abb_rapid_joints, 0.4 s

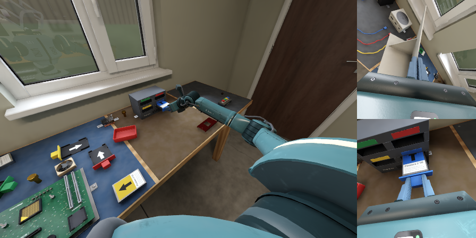R joints 51 44 -46 79 -125 44 7, 680 -283 64, 76 25 -60, 31 -95 0, 27. L joints 71 132 -27 110 -69 80 56, 244 545 437, 71 27 -65, 66 -56 50, 2. Torso joints 322. Base. Head -28 38. Camera 105 -40 463, 70 -37 -62, -47 -88 0
T_ROB_R: MoveAbsJ [50.7,43.7,-46.2,79.0,-125.0,44.4,6.6], vmax, fine, tool0;
T_ROB_R: g_MoveTo 26.8;
T_ROB_L: MoveAbsJ [71.2,131.7,-26.8,110.5,-69.3,80.2,55.9], vmax, fine, tool0;
T_ROB_L: g_MoveTo 2.3;
Set_torso [322.3];
Set_base [0.0,0.0,0.0];
Set_head [-27.9,38.1];

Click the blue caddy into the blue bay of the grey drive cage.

T_ROB_R: MoveAbsJ [57.2,33.9,-47.7,63.6,-125.1,42.1,1.2], vmax, fine, tool0;
T_ROB_R: g_MoveTo 1.3;
T_ROB_L: MoveAbsJ [71.4,131.7,-26.9,110.4,-69.1,80.1,56.0], vmax, fine, tool0;
T_ROB_L: g_MoveTo 0.3;
Set_base [0.1,-0.1,0.0];
